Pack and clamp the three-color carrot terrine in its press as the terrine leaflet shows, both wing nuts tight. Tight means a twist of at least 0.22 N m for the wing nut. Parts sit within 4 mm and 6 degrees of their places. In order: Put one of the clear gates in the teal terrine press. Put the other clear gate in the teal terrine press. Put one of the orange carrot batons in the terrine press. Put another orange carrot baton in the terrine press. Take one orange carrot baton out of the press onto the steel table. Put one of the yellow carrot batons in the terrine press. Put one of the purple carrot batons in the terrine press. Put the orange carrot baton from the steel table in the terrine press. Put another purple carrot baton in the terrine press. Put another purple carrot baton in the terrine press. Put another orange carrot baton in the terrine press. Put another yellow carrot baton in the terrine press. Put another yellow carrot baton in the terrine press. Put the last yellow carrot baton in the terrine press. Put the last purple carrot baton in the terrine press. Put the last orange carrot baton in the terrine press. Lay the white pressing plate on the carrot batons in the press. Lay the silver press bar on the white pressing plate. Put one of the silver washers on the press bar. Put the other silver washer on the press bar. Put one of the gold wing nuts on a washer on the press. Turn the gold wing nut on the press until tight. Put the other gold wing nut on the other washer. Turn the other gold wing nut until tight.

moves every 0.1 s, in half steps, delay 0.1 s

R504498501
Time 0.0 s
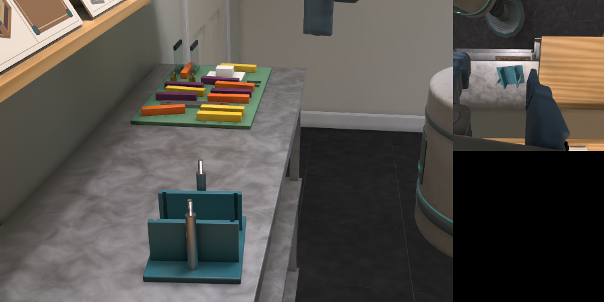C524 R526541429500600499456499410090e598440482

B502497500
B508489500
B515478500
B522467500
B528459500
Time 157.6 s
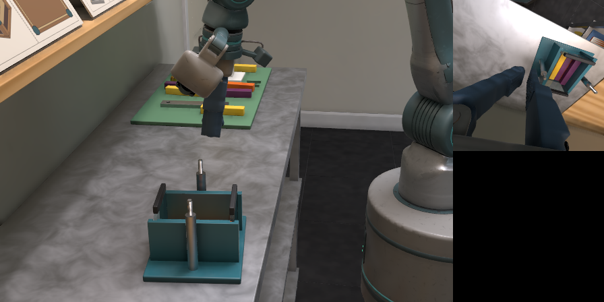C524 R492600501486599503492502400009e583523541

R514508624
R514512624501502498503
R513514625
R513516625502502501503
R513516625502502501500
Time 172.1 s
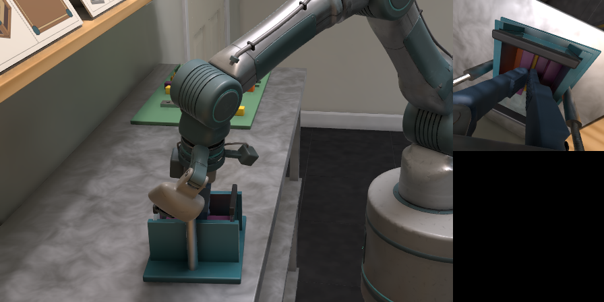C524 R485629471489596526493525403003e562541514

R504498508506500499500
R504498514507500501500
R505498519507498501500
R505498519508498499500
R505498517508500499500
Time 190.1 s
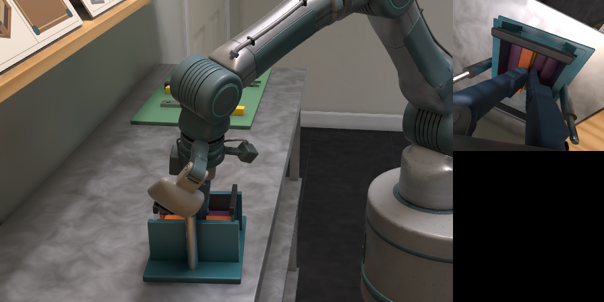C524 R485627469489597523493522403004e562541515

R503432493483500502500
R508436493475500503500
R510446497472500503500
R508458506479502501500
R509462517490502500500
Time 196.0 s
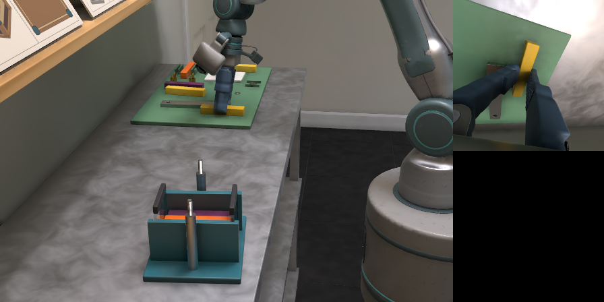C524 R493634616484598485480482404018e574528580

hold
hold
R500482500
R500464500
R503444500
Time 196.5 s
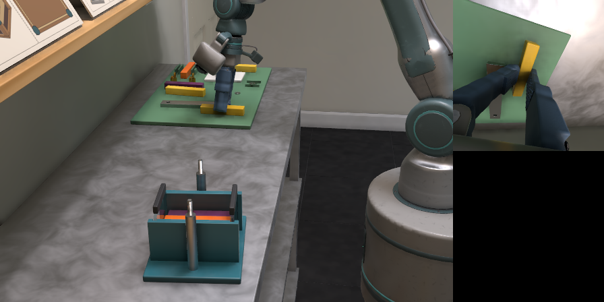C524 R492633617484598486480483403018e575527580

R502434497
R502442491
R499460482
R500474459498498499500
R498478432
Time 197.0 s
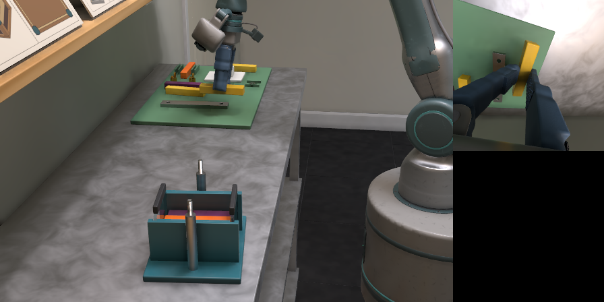C524 R493619615484598486480483403018e579525577

R498476406498498499500
R495472391498496499500
R494470383
R494470380498498499500
R496470379497496498500
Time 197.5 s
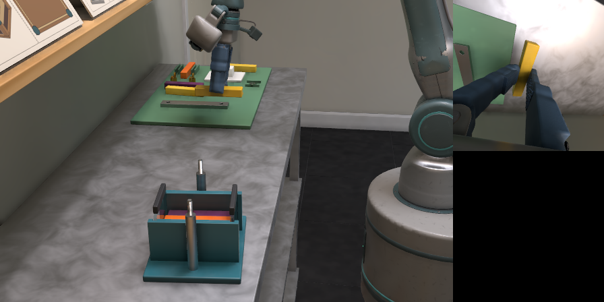C524 R491613590485598485482483403018e585521567

R496472379
R495472381498498499500
R495472381498496499500
R494470380
R494472380496498499500
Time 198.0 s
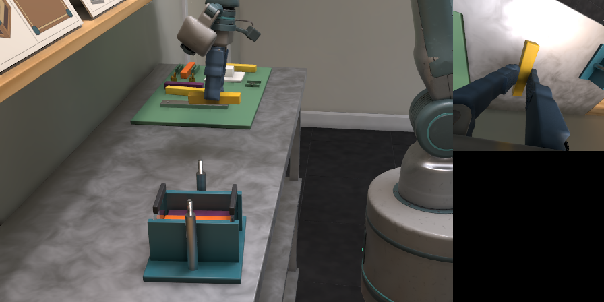C524 R490606557488598485485483403018e590520559

R494472380496498499500
R495474381497496498500
R495476378
R495480378496496499500
R495482378
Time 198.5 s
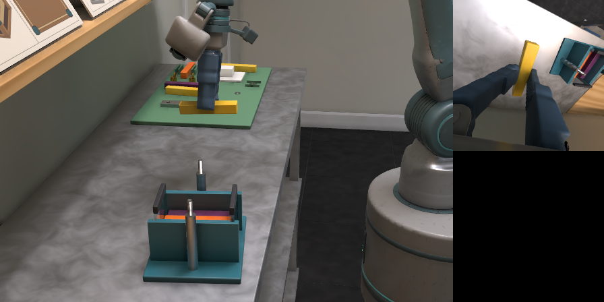C524 R488599524490598484487483402018e587521552

R494486380497496498500
R495494378
R495502378
R496516379496498499500
R497530385496496499500
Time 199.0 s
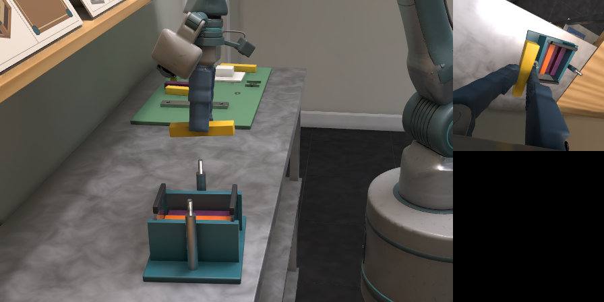C524 R486597491492598483489482402018e578525541

R496542399496496499500
R498544416
R499536443496498499500
R500524464
R500510484
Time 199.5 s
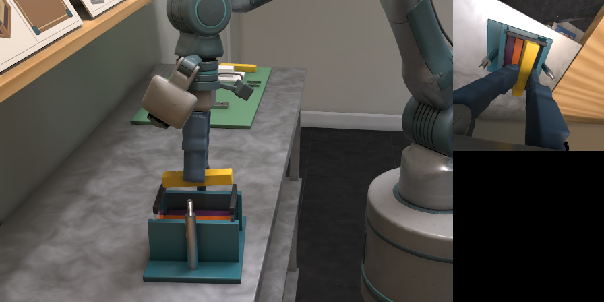C524 R486608466494598481491480402018e569531530

R501502496500500500500
hold
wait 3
R503496502
R505496504
hold
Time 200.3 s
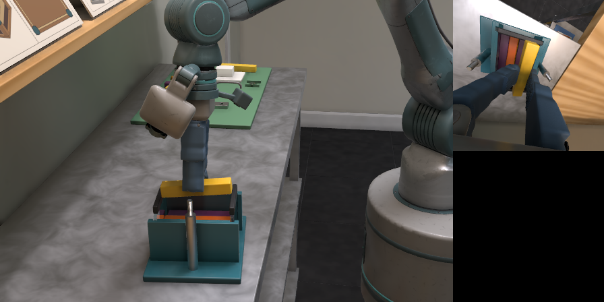C524 R485609464495598480491480402018e568532528

hold
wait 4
R502500501
R500506500
R502510501
R502508501
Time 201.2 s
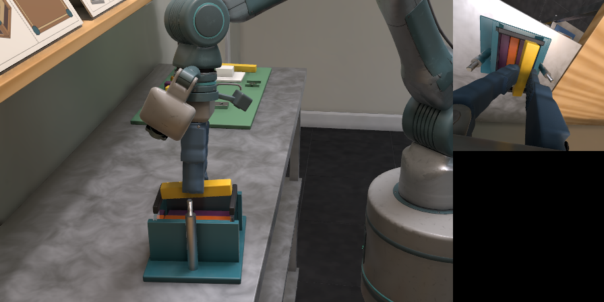C524 R485611464495598480491480402018e567532528

R499502502
R494500501499498502500
R496500502499498504500
R499500502501500506500
R502500501501500508500
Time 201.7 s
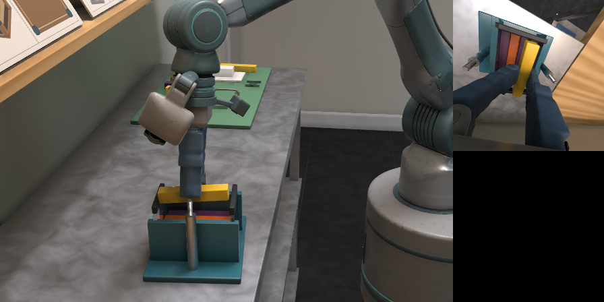C524 R484612464493598480493479402018e567532528

R502500501501500511500
R503502500500500510500
R504504501499500507500
R504510501
R504514501
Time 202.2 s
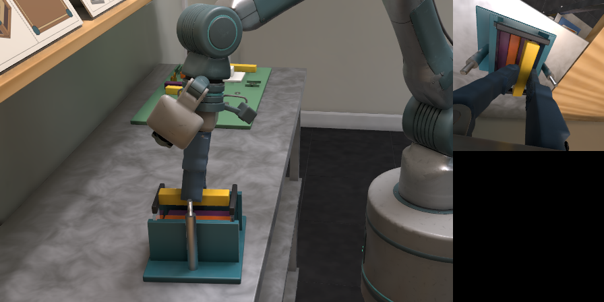C524 R484614464486597480494479402018e570530529

R504520501
R504524501
R504534501
R502540501
R502534501
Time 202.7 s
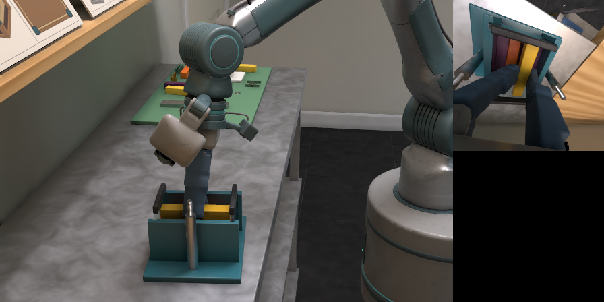C524 R485622464486597480494479402018e569531528

R503524502
hold
R504500501
hold
hold
hold
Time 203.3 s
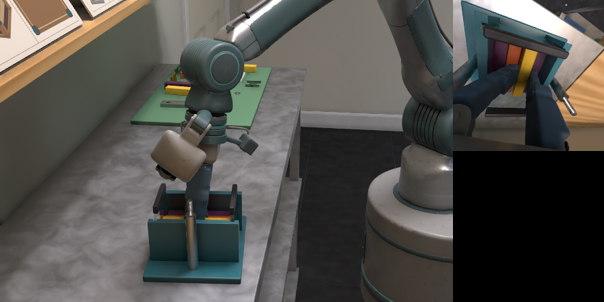C524 R485627464486597480494479402018e568532528

hold
R502498501500500500510
R502498501500500500507
hold
hold
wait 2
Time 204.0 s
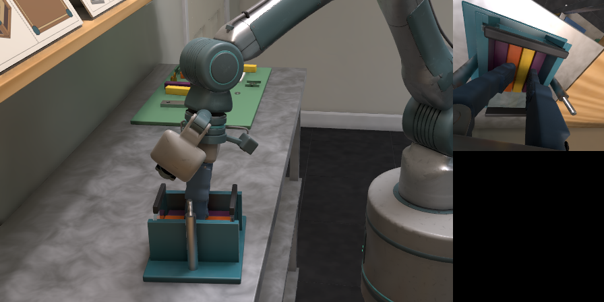C524 R485626465486597480494479402025e568532528

hold
hold
R503482500
R503466500502500501500
R505454504510500500500
R508450509518500499500
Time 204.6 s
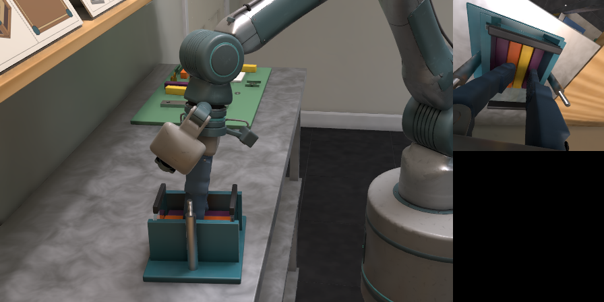C524 R485622465486597482494481402025e569531528

R508448512524502499500
R509448515524502499500
R505452522518502499500
R502456532513502500500
R499452556507504503500
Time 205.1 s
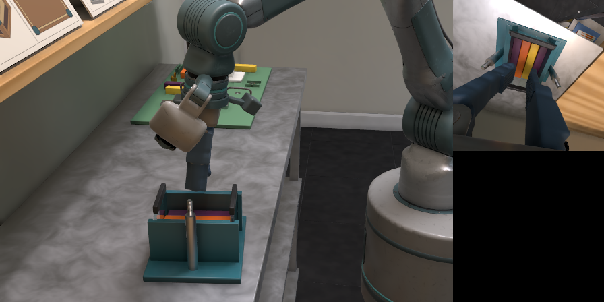C524 R486609469487599500492499400025e569532525

R497448577506506505500
R497456603505506507500
R494472616505506507500
R494486623505504507500
R494496623503504505500
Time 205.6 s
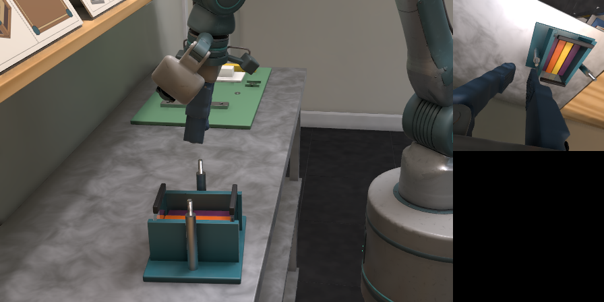C524 R484599494482598506487503401025e577526536

R494502623503506505500
R493506625503506505500
R494510623502504507500
R494514623502504507500
R494514623502504507500
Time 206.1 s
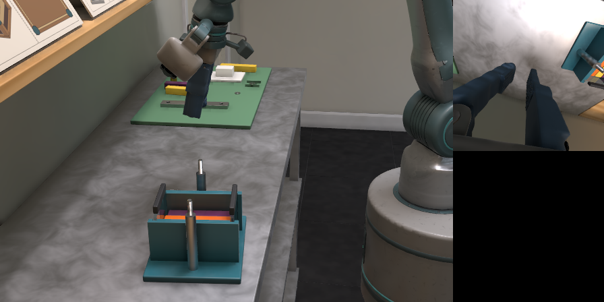C524 R482602527477597508483504401025e585521548

R492516622502504507500
R492518622
R492520622502504504500
R491518623502504507500
R494518623502504507500
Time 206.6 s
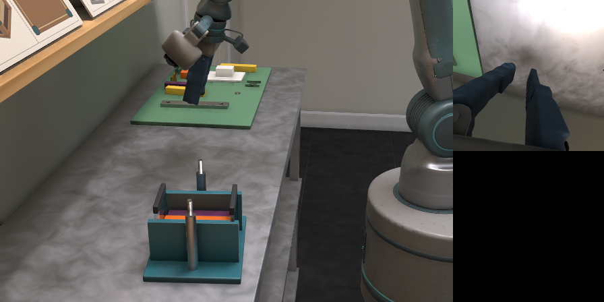C524 R479607561473596509480503402025e588520556

R494520623502504507500
R492522622502504507500
R492522622502504507500
R492520622501504506500
R492520622501504506500
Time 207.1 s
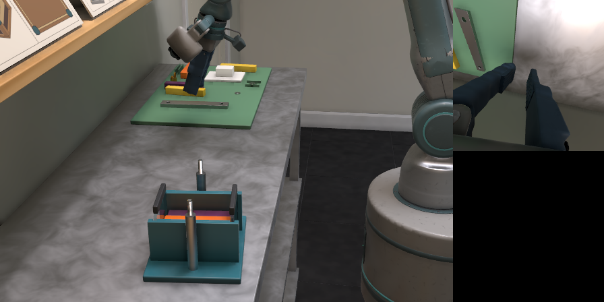C524 R476613594468594510476502403025e585521563

R489522622502504507500
R489522622502504507500
R489520622502504507500
R491520621501504506500
R492522619501504506500
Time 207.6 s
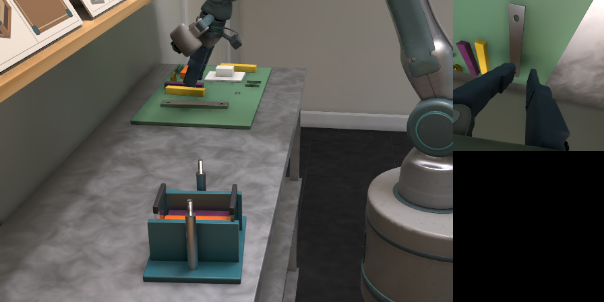C524 R474619627463592511473501404025e576525575

R491520611502504507500
R492516596502504507500
R495510570
R496508543
R498502519500500503500
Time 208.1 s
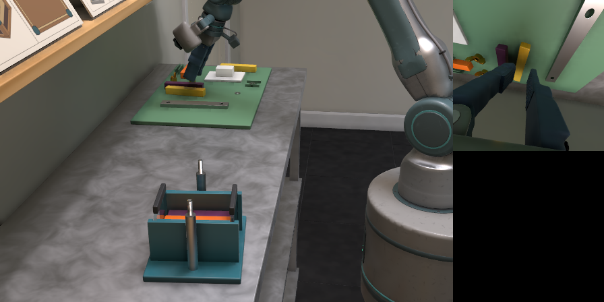C524 R472624653460591512471500404025e569533589

hold
hold
hold
hold
hold
R500498497
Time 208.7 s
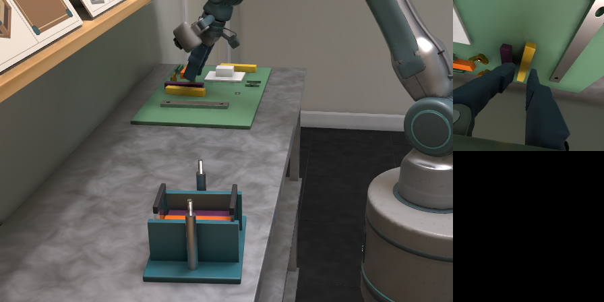C524 R471624654459590512471499404025e568533591

R499498494
hold
hold
R501496498
hold
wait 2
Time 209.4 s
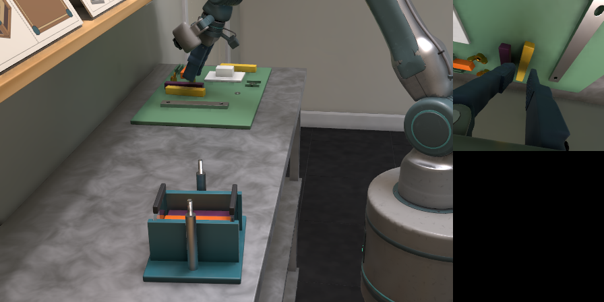C524 R471624654459590512471499404025e568533590

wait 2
R493510502
R485522503503500500500
R478534505
R478536505
R482530506
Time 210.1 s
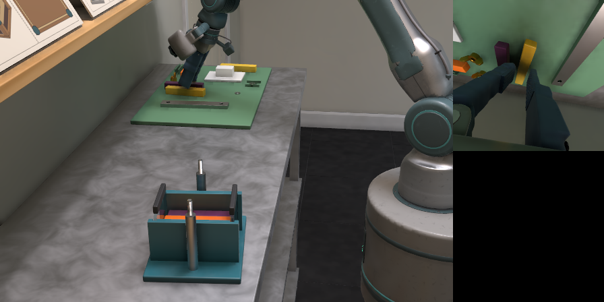C524 R467630655459590513471500404025e565536592

R489522504
R496510502
hold
hold
R502498497502502501486
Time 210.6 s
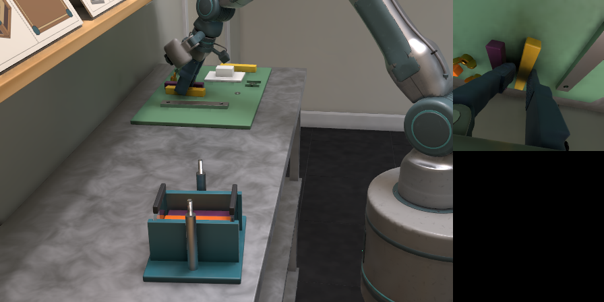C524 R465634656459590513471500404025e562539595

hold
R500496497500500500500
hold
R501498498
R501498498500500500491
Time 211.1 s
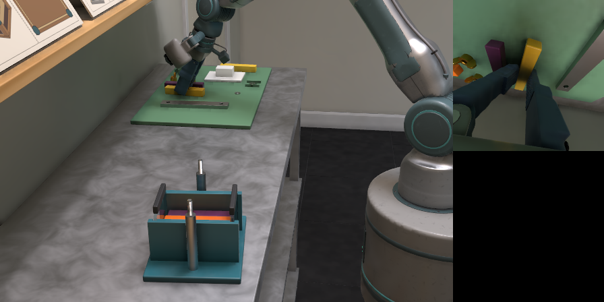C524 R465634656459590513470500405019e562539594

hold
hold
hold
R502480497
R502462497
R502446497
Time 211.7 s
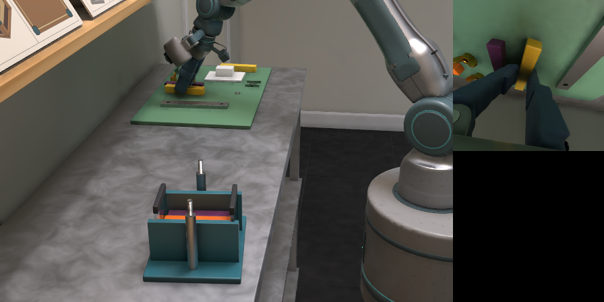C524 R465632656459590513470500405019e562538594

R502446494
R502456478
R504472457500498500500
R507478427
R509476402501496498500
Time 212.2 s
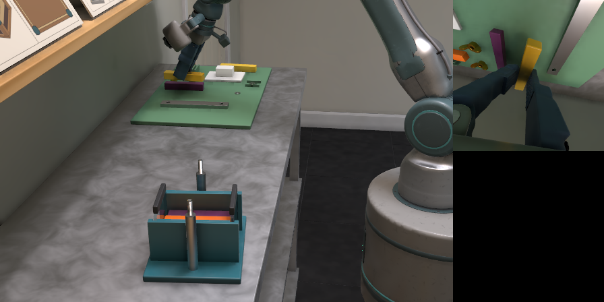C524 R466622649459590513471500404019e566534590

R510472385500496497500
R511472378500496497500
R512472376500496497500
R512472376498494499500
R512472376497494498500
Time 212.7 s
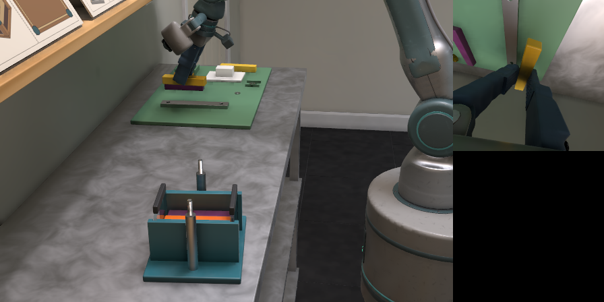C524 R468615618460591513474502403019e575526574

R512472376
R512472376500496497500
R512472376500494497500
R512474376
R512474376497496498500
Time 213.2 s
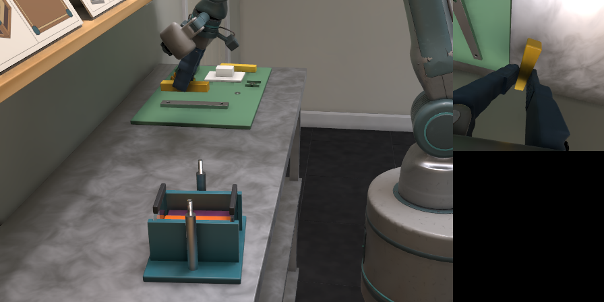C524 R471608584461591511478502402019e585521562

R509472377497494498500
R509474377
R512474376498496499500
R512474376498494499500
R510476375
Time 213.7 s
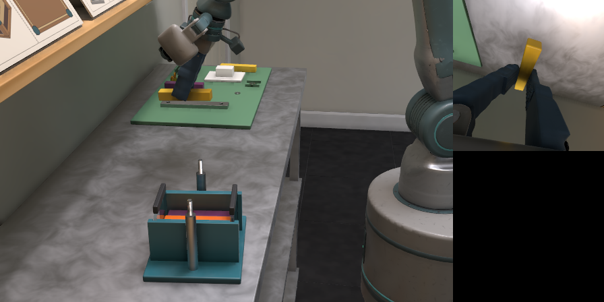C524 R474602550462592509482502402019e590520555

R510480375497496498500
R512482376497494498500
R513484375
R513486375498496499500
R511492373498494499500
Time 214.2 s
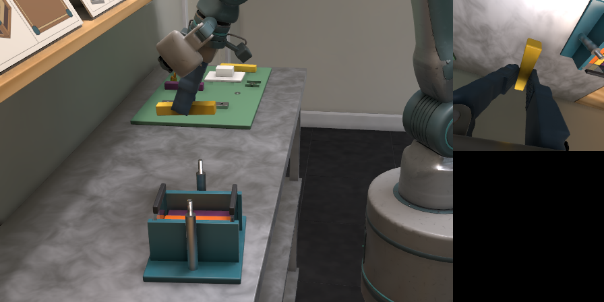C524 R477597516463593507485502401019e588521548

R513500375497494498500
R516508374497494498500
R516520377
R516532380497496498500
R515542394496494499500
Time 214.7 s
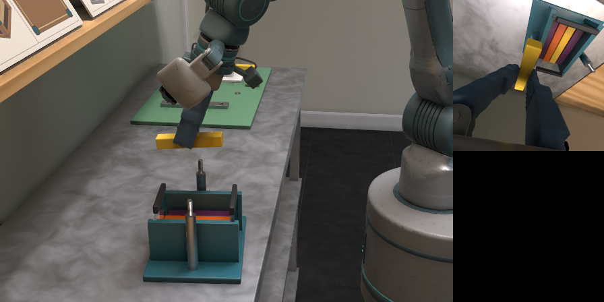C524 R481600482465593505490502401019e581525536

R514544412
R512536440497496500500
R507524462
R505510484
R504502495498500499500
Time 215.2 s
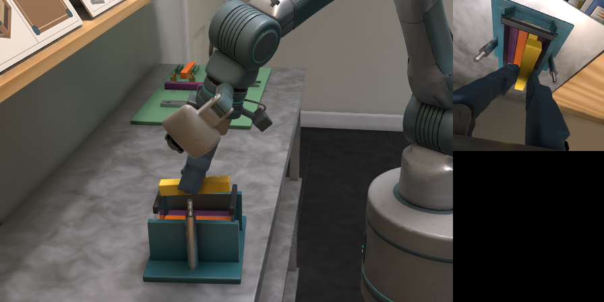C524 R483610464465594503493500400019e575530525

hold
hold
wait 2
R505496504
hold
hold
